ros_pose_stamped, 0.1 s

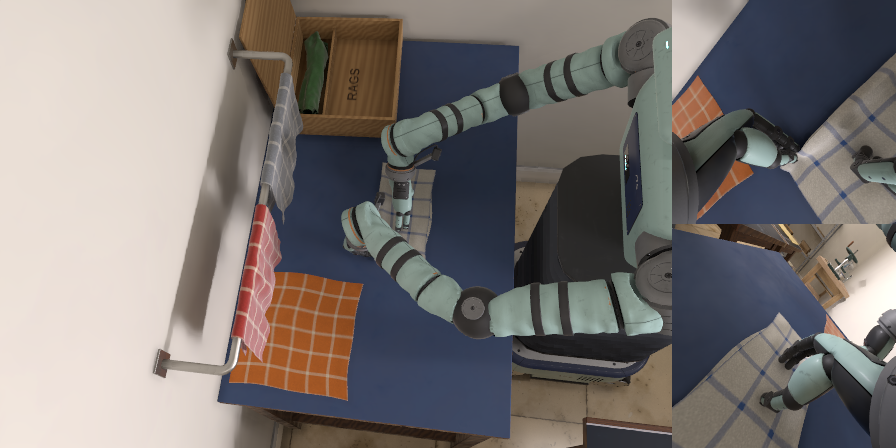R 516 -16 18, 0 0 -100, -1 100 0, 46, tips 13 10 105, 18 69 105, 4 69 105. L 579 81 23, -53 -4 -85, -85 0 53, 0, tips 12 -34 105, 21 -40 105, 4 -43 106. Base. Camera 478 561 1364, 13 -37 -92, -99 -13 -9
right_pose: {position: {x: 0.5163, y: -0.0165, z: 0.0175}, orientation: {x: 0.006, y: -1.000, z: 0.001, w: 0.002}}
right_gripper: {position: 0.0464}
right_thumb: {thumb_x: 0.0128, thumb_y: 0.0097, thumb_z: 0.1046}
right_index: {index_x: 0.0181, index_y: 0.0687, index_z: 0.1054}
right_middle: {middle_x: 0.0036, middle_y: 0.0687, middle_z: 0.1051}
left_pose: {position: {x: 0.5793, y: 0.0812, z: 0.0226}, orientation: {x: 0.685, y: -0.675, z: -0.181, w: 0.207}}
left_gripper: {position: 0.0000}
left_thumb: {thumb_x: 0.0119, thumb_y: -0.0341, thumb_z: 0.1051}
left_index: {index_x: 0.0215, index_y: -0.0401, index_z: 0.1049}
left_middle: {middle_x: 0.0041, middle_y: -0.0431, middle_z: 0.1060}
base: {forward: 0.0000, left: 0.0000, turn_left: 0.000}

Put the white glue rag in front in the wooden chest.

right_pose: {position: {x: 0.5165, y: -0.0165, z: 0.0138}, orientation: {x: 0.006, y: -1.000, z: 0.001, w: 0.001}}
right_gripper: {position: 0.0466}
right_thumb: {thumb_x: 0.0129, thumb_y: 0.0098, thumb_z: 0.1046}
right_index: {index_x: 0.0182, index_y: 0.0685, index_z: 0.1054}
right_middle: {middle_x: 0.0036, middle_y: 0.0693, middle_z: 0.1059}
left_thumb: {thumb_x: 0.0146, thumb_y: -0.0510, thumb_z: 0.0987}
left_index: {index_x: 0.0169, index_y: -0.0310, index_z: 0.1007}
left_middle: {middle_x: 0.0042, middle_y: -0.0364, middle_z: 0.1027}
base: {forward: -0.0001, left: 0.0002, turn_left: 0.000}
